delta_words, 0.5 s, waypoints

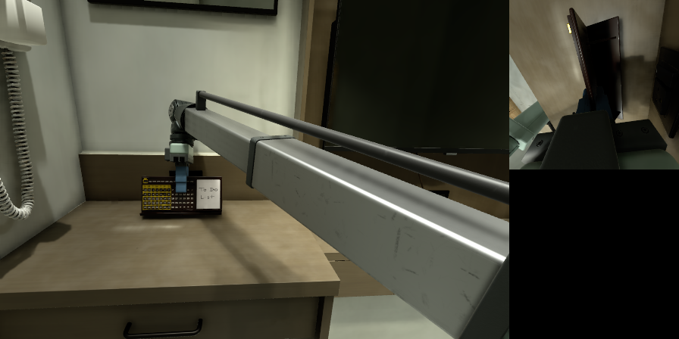R -200 243 666, 3 95 -30, -9 30 95, 12. Camera 1172, 1 26 96, 100 -3 0

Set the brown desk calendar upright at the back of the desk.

R down 9 close 5
